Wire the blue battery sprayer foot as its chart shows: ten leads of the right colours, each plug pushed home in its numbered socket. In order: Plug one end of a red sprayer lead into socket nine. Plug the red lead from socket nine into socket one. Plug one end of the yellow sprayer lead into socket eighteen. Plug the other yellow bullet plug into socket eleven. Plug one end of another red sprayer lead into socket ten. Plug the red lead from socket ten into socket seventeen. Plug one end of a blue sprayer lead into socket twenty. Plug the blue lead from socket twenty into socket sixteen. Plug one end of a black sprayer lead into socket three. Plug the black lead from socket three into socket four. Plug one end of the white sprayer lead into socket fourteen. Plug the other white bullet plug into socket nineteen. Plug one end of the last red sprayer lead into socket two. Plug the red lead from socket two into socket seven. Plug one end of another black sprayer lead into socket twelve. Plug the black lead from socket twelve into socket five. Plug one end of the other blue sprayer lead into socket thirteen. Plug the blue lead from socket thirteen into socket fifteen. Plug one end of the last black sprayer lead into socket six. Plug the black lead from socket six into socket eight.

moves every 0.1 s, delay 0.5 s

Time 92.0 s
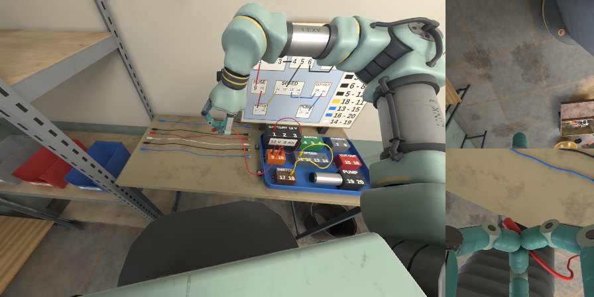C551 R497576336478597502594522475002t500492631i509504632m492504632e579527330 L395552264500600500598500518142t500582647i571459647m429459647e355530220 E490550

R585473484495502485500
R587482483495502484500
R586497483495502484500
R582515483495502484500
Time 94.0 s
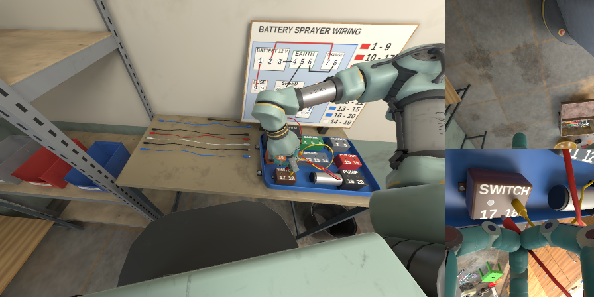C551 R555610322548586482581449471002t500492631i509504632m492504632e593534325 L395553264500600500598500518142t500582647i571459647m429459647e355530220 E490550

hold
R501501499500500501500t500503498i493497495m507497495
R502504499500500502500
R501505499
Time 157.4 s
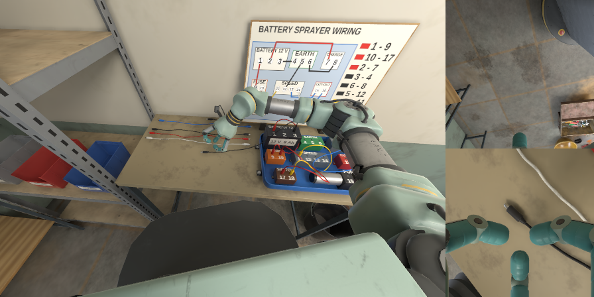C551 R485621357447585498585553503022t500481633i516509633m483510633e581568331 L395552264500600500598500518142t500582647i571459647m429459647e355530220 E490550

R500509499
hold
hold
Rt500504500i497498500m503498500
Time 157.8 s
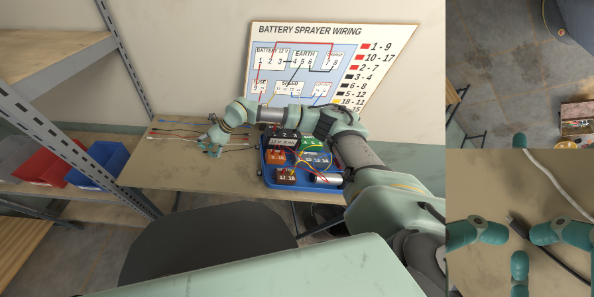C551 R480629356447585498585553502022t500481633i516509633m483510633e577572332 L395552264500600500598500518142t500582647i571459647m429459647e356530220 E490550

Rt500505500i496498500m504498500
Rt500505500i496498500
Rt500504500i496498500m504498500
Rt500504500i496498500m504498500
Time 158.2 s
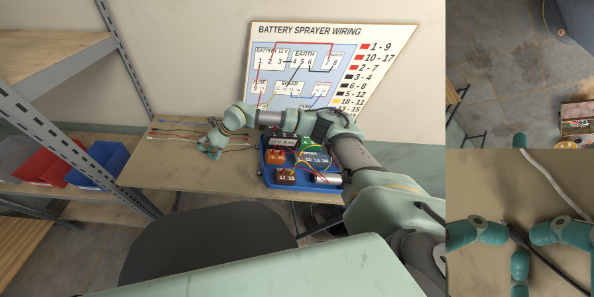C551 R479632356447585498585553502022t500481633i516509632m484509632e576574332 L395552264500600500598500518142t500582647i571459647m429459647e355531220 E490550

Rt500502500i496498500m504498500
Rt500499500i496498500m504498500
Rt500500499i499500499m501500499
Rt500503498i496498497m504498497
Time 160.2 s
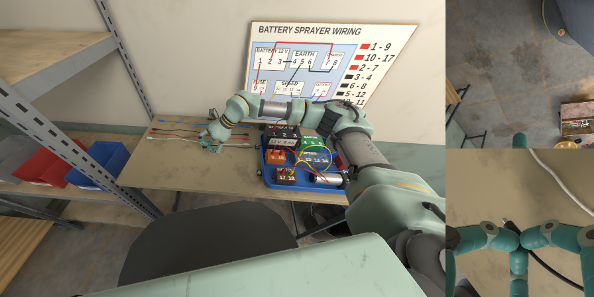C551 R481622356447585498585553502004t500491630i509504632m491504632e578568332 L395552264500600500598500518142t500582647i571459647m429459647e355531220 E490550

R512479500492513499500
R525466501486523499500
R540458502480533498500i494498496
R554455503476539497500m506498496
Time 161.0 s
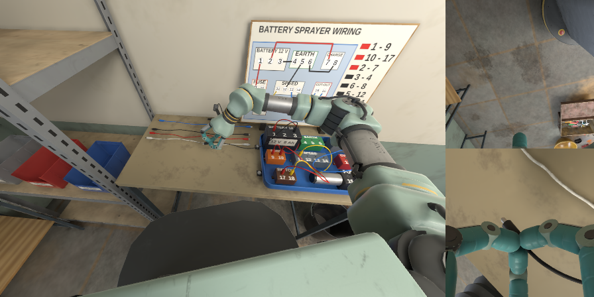C551 R485615356448585498584551485002t500492630i508503632m491504632e580565332 L395553264500600500598500518142t500582647i571459647m429459647e355531220 E490550

R566456504474545496500
R566457504474545496500
R567458504474546496500
R569464505475546496500
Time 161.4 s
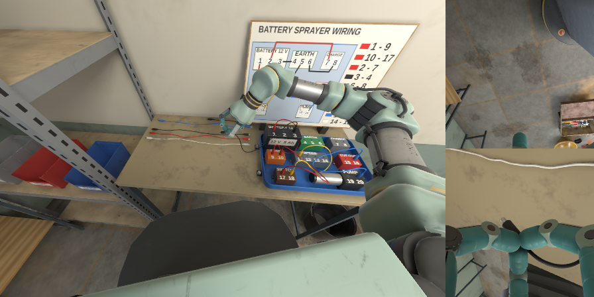C551 R503602358450586498567538436002t500492630i508503632m491504632e593558327 L395552264500600500598500518142t500582647i571459647m429459647e355531220 E490550

R572473505475546496500
R575483505476546496500
R578491505476546496500
R579496505476546496500
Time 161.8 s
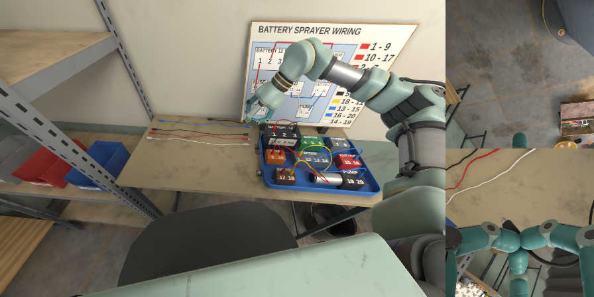C551 R521590359452588498534517407002t500492630i508503632m491504632e606551319 L395552264500600500598500518142t500582647i571459647m429459647e355531220 E490550

R578498506477547496500
R577502506477547496500
R576507505478547496500
R564521504478547496500
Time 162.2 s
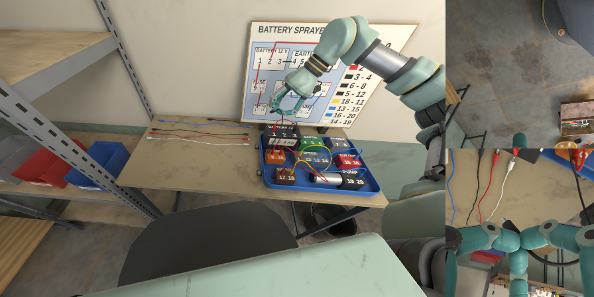C551 R546580362455589498478486403002t500492630i508503632m491504632e615546311 L395552264500600500598500518142t500582647i571459647m429459647e355531220 E490550

R545541502478547496500
R524559500480543496500
R510567500484536496500
R503563499489526497500e503520498
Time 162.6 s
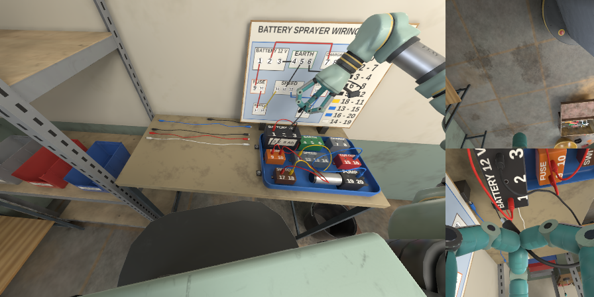C551 R571580364457590497434466433002t500492630i508503632m491504632e622545303 L395552264500600500598500518142t500582647i571459647m429459647e355531220 E490550

R500552499
R500537498
R500521498
hold
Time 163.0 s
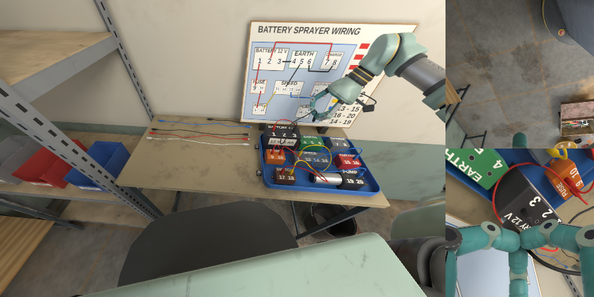C551 R585593365459591497411459481002t500492630i508503632m491504632e625549299 L395552264500600500598500518142t500582647i571459647m429459647e355531220 E490550

R500501499500500500500
hold
hold
hold
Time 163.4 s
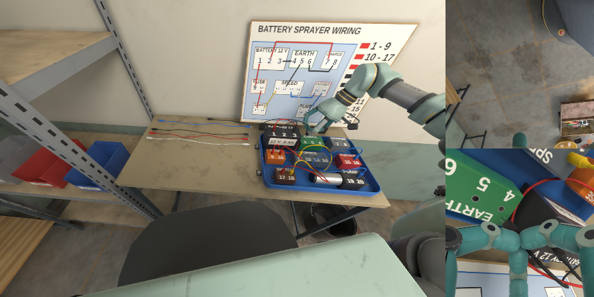C551 R586609365460592497408460500002t500492630i508503632m491504632e626554298 L395552264500600500598500518142t500582647i571459647m429459647e355530220 E490550

R499501499t500502499i493497495m507498496
R499504499m507497496
R499506499t500503499
R500505499
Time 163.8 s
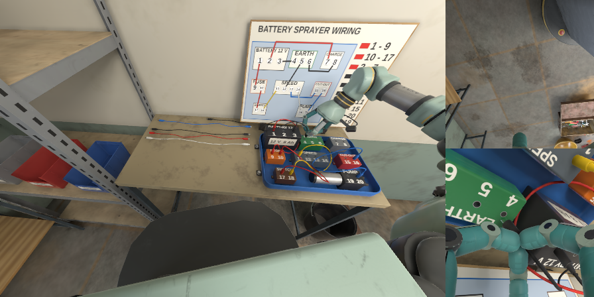C551 R586611365460592497408460500002t500492630i508503632m491504632e626555298 L395552264500600500598500518142t500582647i571459647m429459647e355530220 E490550

R500504499i492497495m508497495
R500504499
R500503499
R501503499
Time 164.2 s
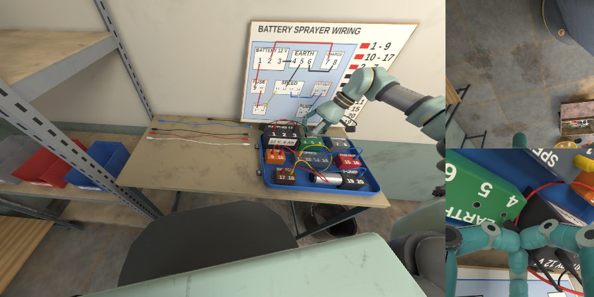C551 R586611365460592497408460500002t500492630i508503632m491503632e626555298 L395552264500600500598500518142t500582647i571459647m429459647e355530220 E490550

R503503499
R504503499
R506502499
R507503499
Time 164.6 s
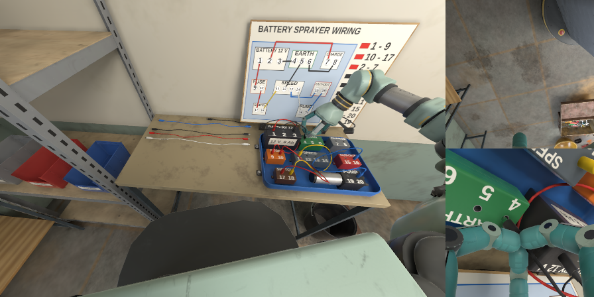C551 R586613365460592497408460500001t500492630i508504632m491504632e625556298 L395552264500600500598500518142t500582647i571459647m429459647e355530220 E490550

R508503499
R507504499500500499500t500502499
R506504499500500495500
R504504499500500491500
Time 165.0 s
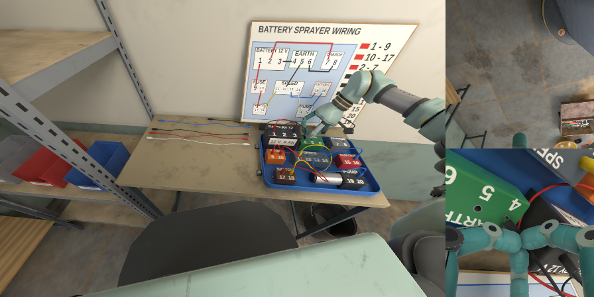C551 R586613366460592497408460500001t500493630i508504632m491504632e626556299 L395552265500600500598500518142t500582647i571459647m429459647e355530221 E490550

R502504499501500487500
R500504498501500484500
R500504498501500481500
R499504498501500479500
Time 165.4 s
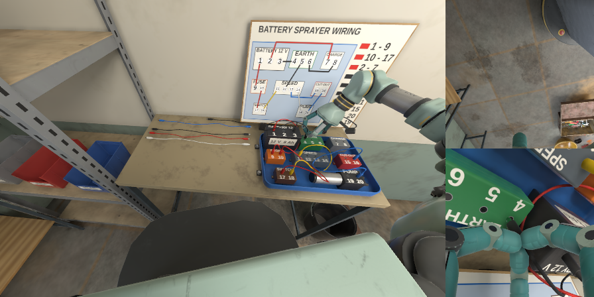C551 R587613366460592497408460500002t500493630i508504632m491505632e626556299 L395552265500600500598500518142t500582647i571459647m429459647e355530221 E490550

R500504498501501478500
R499504499501501479500
R500504499501501484500
hold
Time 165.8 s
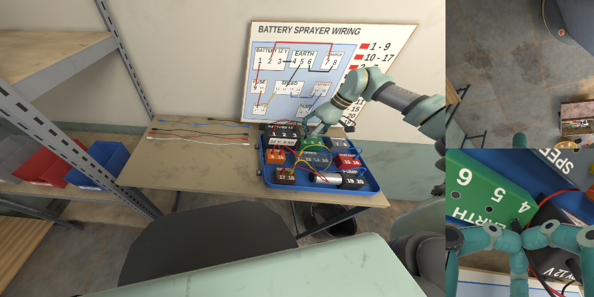C551 R588613366472596498404472500002t500493630i508504632m491504632e625555299 L395552265500600500598500518142t500582647i571459647m429459647e355530221 E490550

hold
hold
hold
R503503498
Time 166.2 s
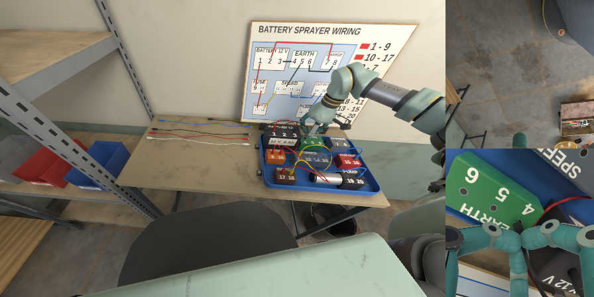C551 R588613366494600500400494500002t500493630i509504632m491504632e623553302 L395552265500600500598500518142t500582647i571459647m429459647e355530221 E490550

R502501499
R501501499
R500501499
R500502499
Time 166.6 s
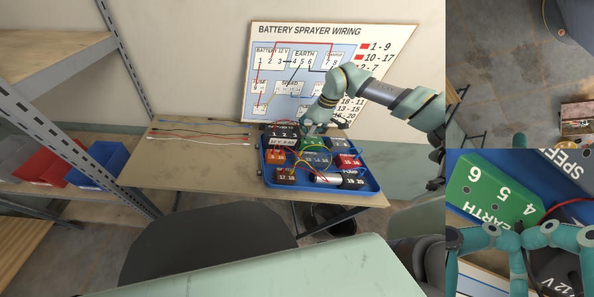C551 R587613366499600501400499500002t500493630i509504632m491504632e622552304 L395552265500600500598500518142t500582647i571459647m429459647e355530221 E490550

R501503498
hold
R502504499
R503504499
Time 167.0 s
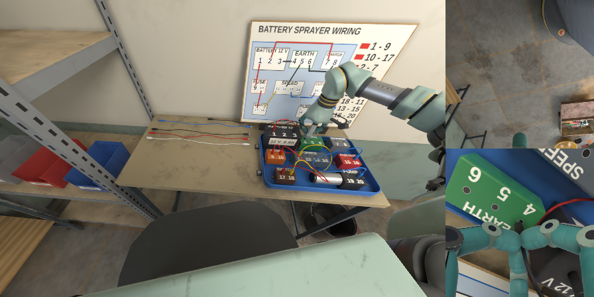C551 R587613366500600500400500500002t500493630i509504632m491504632e622552304 L395552265500600500598500518142t500582647i571459647m429459647e355530221 E490550

hold
hold
R502501499
R502498499
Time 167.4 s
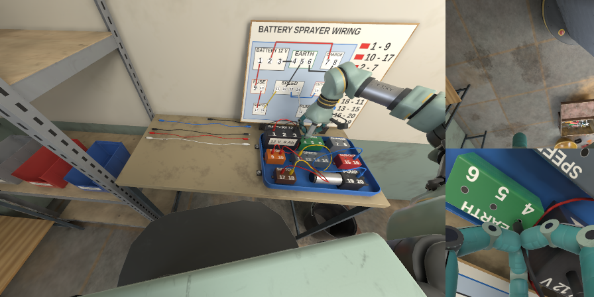C551 R587613366500600500400500500002t500493630i509504632m491504632e622552304 L395552264500600500598500518142t500582647i571459647m429459647e355530221 E490550

R501495500
R501493500
R501491499
R500491499
R500493498
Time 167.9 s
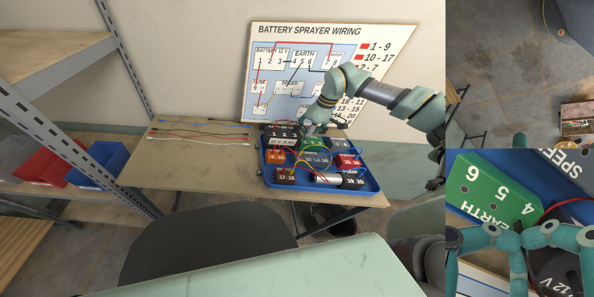C551 R587613366500600500400500500002t500493630i509504632m491504632e622552304 L395552265500600500598500518142t500582647i571459647m429459647e355530221 E490550

hold
R500497499
hold
hold
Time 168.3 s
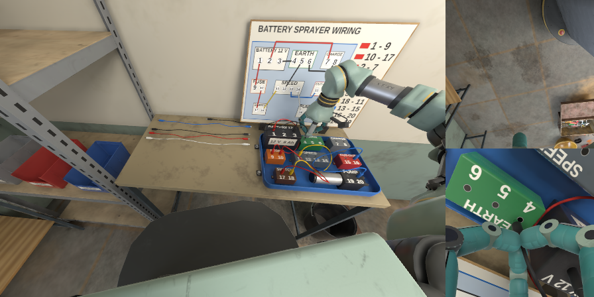C551 R587612366500600500400500500002t500492631i508504632m491504632e621551304 L395552264500600500598500518142t500582647i571459647m429459647e355530220 E490550

hold
hold
R499499499
hold
hold
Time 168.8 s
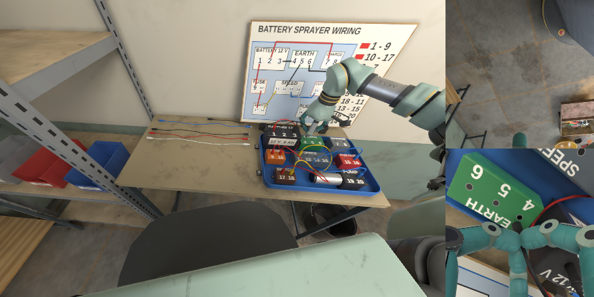C551 R587611365500600500400500500002t500492631i508504632m491504632e621551304 L395552264500600500598500518142t500582647i571459647m429459647e355530220 E490550

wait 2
R499501498
R499503498
R499505498
R500504498
R500504499
R500504499
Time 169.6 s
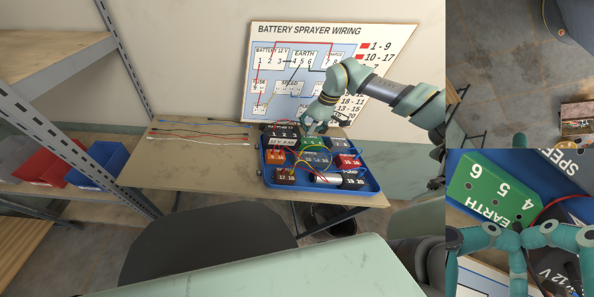C551 R587611365500600500400500500002t500492631i508504632m491504632e621551304 L395552264500600500598500518142t500582647i571459647m429459647e355530220 E490550

R500504499
R501503499
R503502499
R504502499
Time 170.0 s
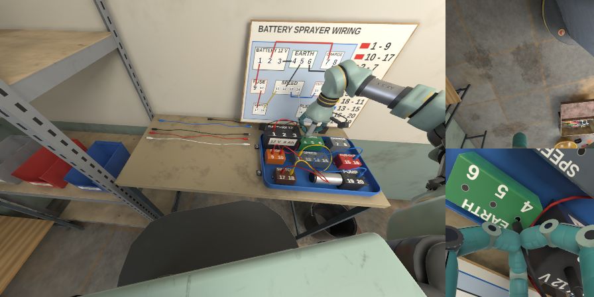C551 R586612365500600500400500500002t500492631i508504632m491504632e621551304 L395552264500600500598500518142t500582647i571459647m429459647e355530220 E490550

R506502499
R506503499
hold
R504504499
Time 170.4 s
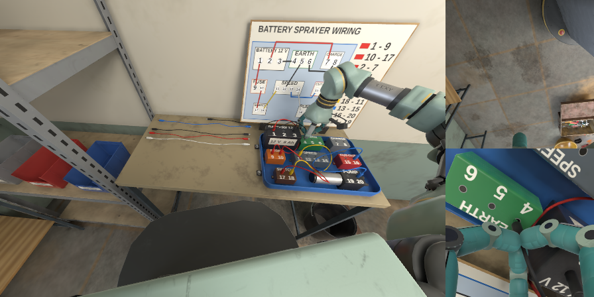C551 R586613365500600500400500500002t500493631i508504632m491504632e622552304 L395552264500600500598500518142t500582647i571459647m429459647e355530220 E490550

R503505498
R502505498
hold
hold
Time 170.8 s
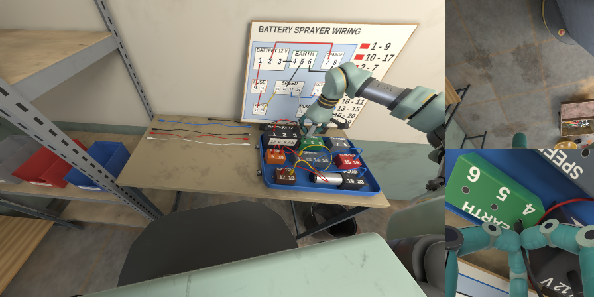C551 R587613366500600500400500500002t500492631i508504632m491504632e622552304 L395552265500600500598500518142t500582647i571459647m429459647e355530221 E490550

hold
R502500499
R500496499
R499494499
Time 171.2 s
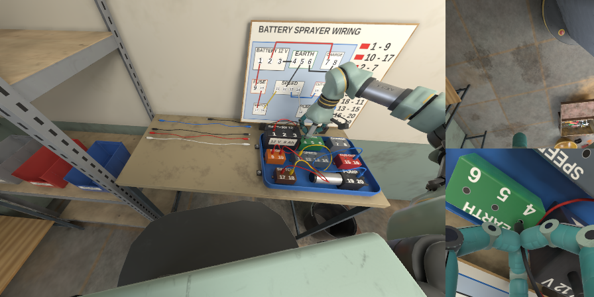C551 R587613366499600501400499500002t500492631i508504632m491504632e622552304 L395552265500600500598500518142t500582647i571459647m429459647e355530221 E490550

R497493499
hold
hold
hold
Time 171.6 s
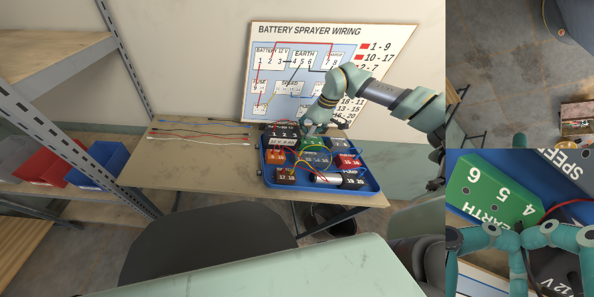C551 R587613365500600500400500500002t500492631i508504632m491504632e622552304 L395552265500600500598500518142t500582647i571459647m429459647e355530221 E490550

hold
hold
hold
R500500499
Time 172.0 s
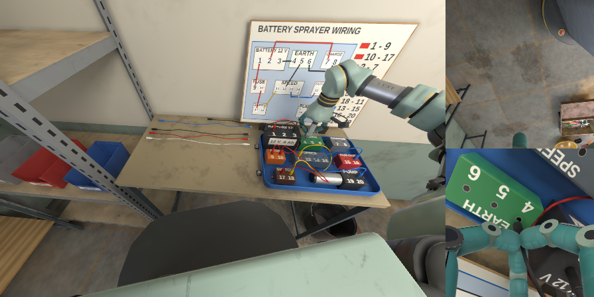C551 R586612365500600500400500500002t500492631i508504632m491504632e621551304 L395552264500600500598500518142t500582647i571459647m429459647e355530220 E490550

R499501499
R499502499
R499503499
R500503499
R500503499
R502502499
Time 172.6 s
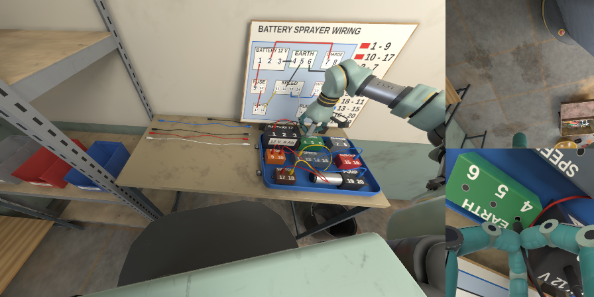C551 R586612365500600500400500500002t500492631i508504632m491504632e621551304 L395552264500600500598500518142t500582647i571459647m429459647e355530220 E490550

R503502499
R505502499
R506502499
hold
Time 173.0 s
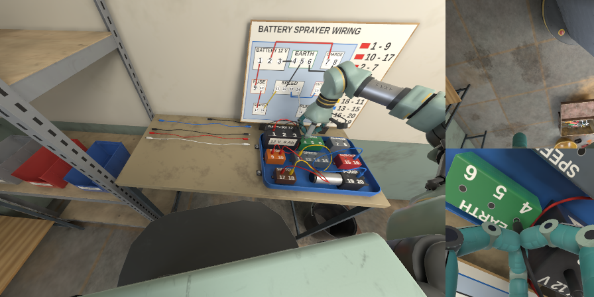C551 R586613365500600500400500500002t500492631i508504632m491504632e621552304 L395552264500600500598500518142t500582647i571459647m429459647e355530220 E490550

hold
hold
hold
R503502498t500505497i490495493m510496493
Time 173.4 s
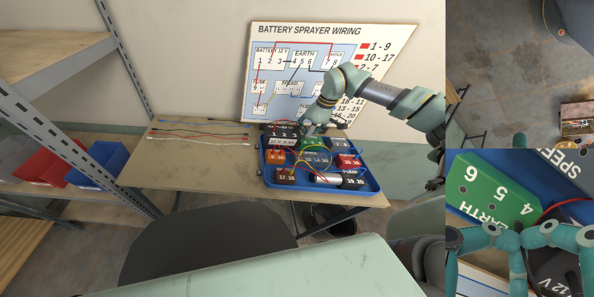C551 R587613365500600500400500500002t500492631i508504632m491504632e622552304 L395552264500600500598500518142t500582647i571459647m429459647e355530221 E490550

R503503498t500509494i485492488m515493488
R503505498t500511492i482491485m518492485
R503506498m518491485
R503508499
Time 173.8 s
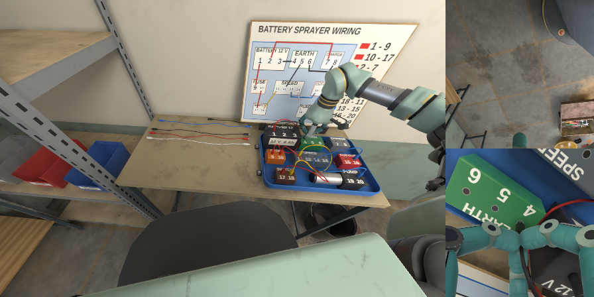C551 R587614365500600500400500500002t500492631i508504632m491504632e622552304 L395552264500600500598500518142t500582647i571459647m429459647e355530221 E490550

R503509499
R503510499
R504511499
hold
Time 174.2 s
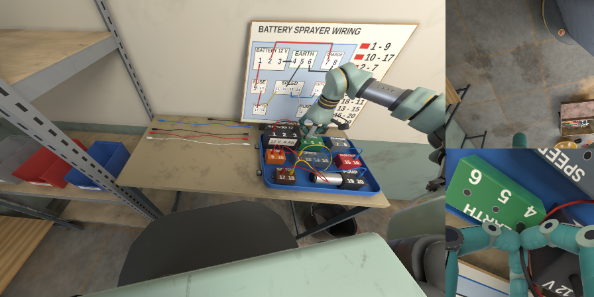C551 R588614365500600501400500500002t500492631i508504632m491504632e622552303 L395552265500600500598500518142t500582647i571459647m429459647e355530221 E490550

hold
hold
hold
R502503499m518491486
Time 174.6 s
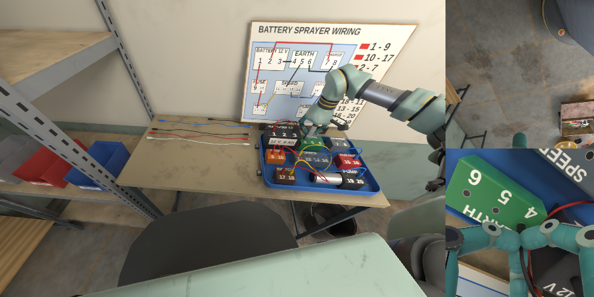C551 R588615366499600501400499500002t500492631i508504632m491504632e622553304 L395552265500600500598500518142t500582647i571459647m429459647e355530221 E490550

R501499499t500505496i489494491m512495491
R500498499t500495500i500501497m501501497
R500497499t500489501i507505500m493505500
R500496499t500488502i509506501m492506501
R501492498i509506502m492506502
R504481498t500497501i504503501m496503501
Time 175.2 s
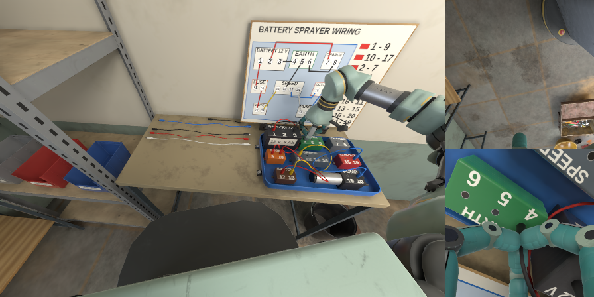C551 R588615366499600501400499500002t500492631i508504632m491504632e622553304 L395552265500600500598500518142t500582647i571459647m429459647e355530221 E490550

R509467499i501501500m499501500
R517451500
R520439499500499499500
R508430499501498496500
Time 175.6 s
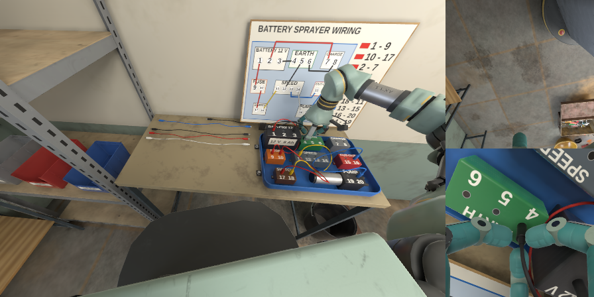C551 R587615365500600500400500500018t500482632i515508632m485508632e622553303 L395552264500600500598500518142t500582647i571459647m429459647e355530220 E490550

R488428499501497492500
R459440499501497489500
R435458500501496487500e462465534
R419477500501496487500
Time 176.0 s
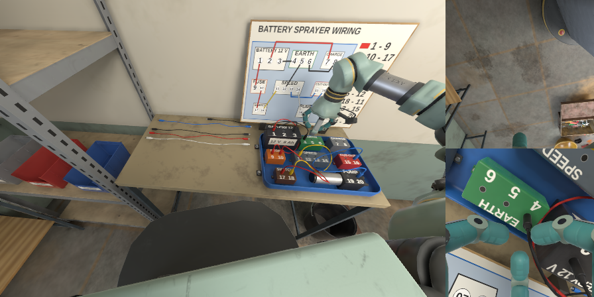C551 R591605365500600500400500500023t500481633i517510633m483510632e623550302 L395552264500600500598500518142t500582647i571459647m429459647e355530220 E490550

R413490500502496487500
R411496500502496487500
R411499499502496487500
R411503499501496487500
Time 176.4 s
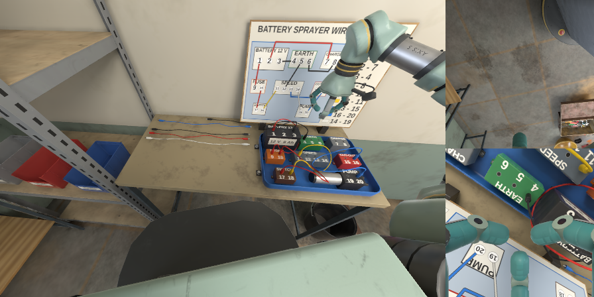C551 R587584365507600502400507497023t500481633i517510633m483510632e620539304 L395552264500600500598500518142t500582647i571459647m429459647e355530221 E490550

R413510499501496487500
R418524500501496487500
R425539500501496488500
R434554500501496488500
